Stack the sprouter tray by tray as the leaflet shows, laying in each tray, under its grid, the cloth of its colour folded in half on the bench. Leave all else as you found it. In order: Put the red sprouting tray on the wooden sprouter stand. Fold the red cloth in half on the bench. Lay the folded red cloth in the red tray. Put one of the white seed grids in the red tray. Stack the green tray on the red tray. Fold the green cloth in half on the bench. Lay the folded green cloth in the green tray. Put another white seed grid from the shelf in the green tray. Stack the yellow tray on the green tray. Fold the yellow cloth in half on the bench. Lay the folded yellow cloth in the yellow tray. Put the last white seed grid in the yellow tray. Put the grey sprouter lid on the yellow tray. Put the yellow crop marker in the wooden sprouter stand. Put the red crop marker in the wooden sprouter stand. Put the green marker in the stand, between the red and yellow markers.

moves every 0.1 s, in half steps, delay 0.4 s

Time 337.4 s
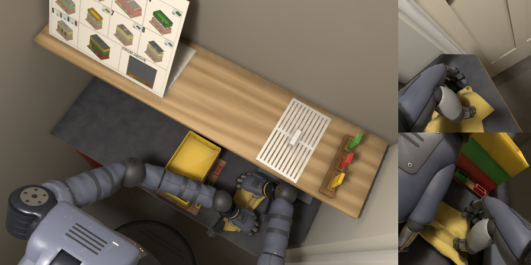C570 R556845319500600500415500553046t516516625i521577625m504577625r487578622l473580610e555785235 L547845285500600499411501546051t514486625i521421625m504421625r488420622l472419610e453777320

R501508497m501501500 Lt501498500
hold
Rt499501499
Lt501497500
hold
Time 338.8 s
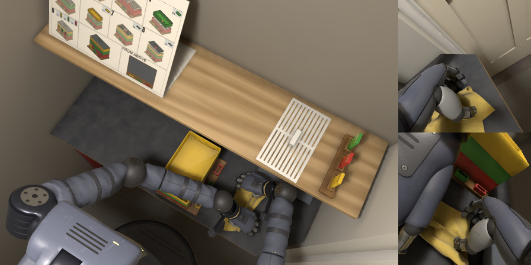C570 R556845319500600500415501553045t515517624i521577626m504577625r487578622l473580610e555785236 L547845285499600500411499547051t515486625i521421625m504421625r488420622l472419610e454777320

R502512496r500495500l500497500 Lt500494500i500505500m500505500r500506500
Rt500505500m500499500r500495500l500497500 Li500506500m500505500r500506500l500505500
Rr500495500l500496500 Lt500497500i500506500m500505500r500506500l500505500
R502510496t500506500r500495500 Lt500498499i500506500m500505500r500506500l500505500
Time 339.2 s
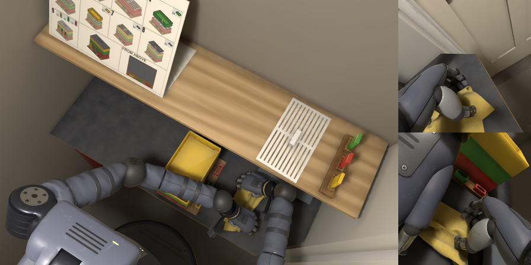C570 R555845319500600500415500553039t515520624i521574626m504572625r487572622l473577610e555785236 L547845285499600500411499546044t515485625i521426625m504427625r488427622l472423609e454777320

Rt501507500i500501501m500499500r500494500l500496500 Li500506500m500505500r500506500l500505500
Rm500499500r500494500l500495500 Li500506500m500505500r500506500l500505500
R501512497t501505499i500499500r500505500l500499500 Li500507500m500505500r500506499l500505500
Rt501510498i500495499m500496499r500506500l500499500 Li500508499m500505500r500506499l500505500
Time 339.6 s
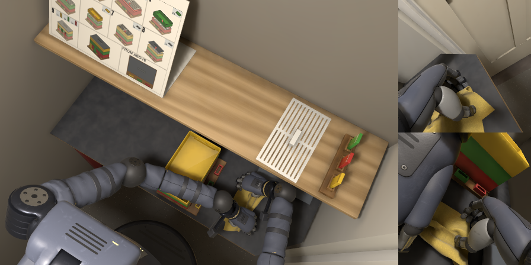C570 R555845319501600500415501553037t514520625i521573625m504572625r487566622l473573610e555785236 L547845285499600500411499546038t515485625i521432626m504433625r488434622l472430609e454777320

R499510498t501514497i500493499m500495499 Li500509499m500505500r500506500l500505500
Rt501514497m500495499 Li500510499m500505500l500505500
Li500509499m500505500r500505500l500505500
Rt501506498i499495499m500497499r500499500l500499500 Li500510499m500505500r500506500l500505500
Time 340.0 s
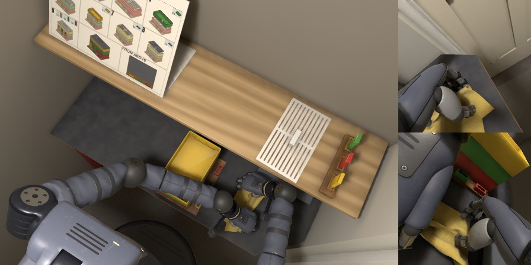C570 R556845319501600500415501553036t515523625i521574626m504573626r487561622l473568610e555785235 L548845285500600500411500547031t515484624i521436626m504439625r488442622l472436609e454777320

R502510496m500497500r500498500 Li500510498m500505500l500505500
Rt500502500l500498500 Li500510498m500505500l501505500
Lm500506500l501505500
Rm500498500 L498508504t501492500i499504499m500501499l500505500
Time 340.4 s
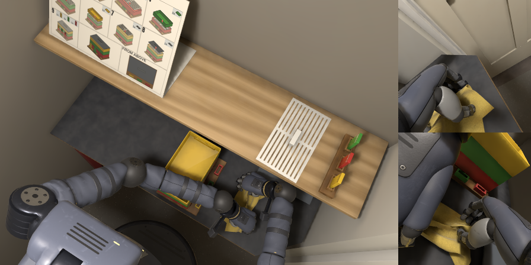C570 R555845319500600500415501553018t516536622i521569625m504569625r487566622l472568610e555785236 L548845285500600499411501546025t515483624i521442627m504445626r488448622l472442609e454777320

Rt500501500i500496500r500499500l500499500 Lt501486499i499504499m500503499l500503500
Rm500497500 L498510504t501482498i499505498m500503498
R505512497t500502500r500498500l500499500
Ri500495499l500498500 L502508499t501485497m500504499
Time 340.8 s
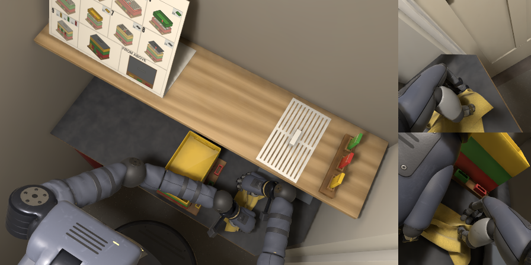C570 R555845319500600500415500553014t516538622i521568625m504567624r487565622l472567610e555785236 L548845285500600500411500546016t514482624i521453625m504450626r488453622l472448609e454777320

Rt500502500m500498500r500498500
Ri500495499m500497500
Rl500499500 Lt501488498
Rt500501499r500499500
